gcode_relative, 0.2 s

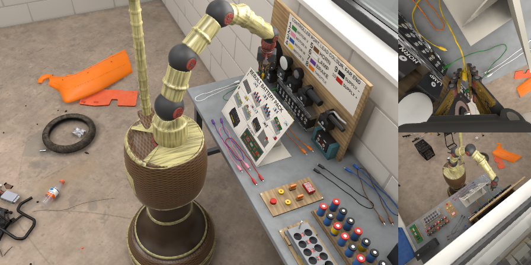R 633 239 178, 7 13 -99, -85 52 1, 12. Base. Camera -316 -1193 1483, 26 64 -72, 93 -37 1

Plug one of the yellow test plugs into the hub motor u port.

G91 G1 X-4.4 Y42.1 Z-13.1 A-0.2 B-0.1 C-8.9 S6.5
